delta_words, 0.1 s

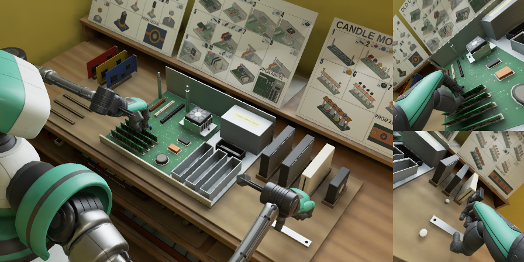R 228 967 722, 1 100 0, 61 0 79, 18, tips 17 24 107, 17 70 107, 6 44 74, -10 40 66, -21 39 59. L -170 972 1074, 5 99 9, -55 10 -83, 0, tips 14 -40 124, 23 -52 126, 6 -54 125, -10 -43 56, -22 -42 51. Base. Camera 1026, 0 68 74, 100 0 0

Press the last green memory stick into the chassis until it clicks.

R right 1 away 1 tipaway 0 close 1t500500500i500500500m500500500l500500500 L down 10 away 1 tipnear 1t503485495i499509497m499509496r500499500l501500500 B500500500
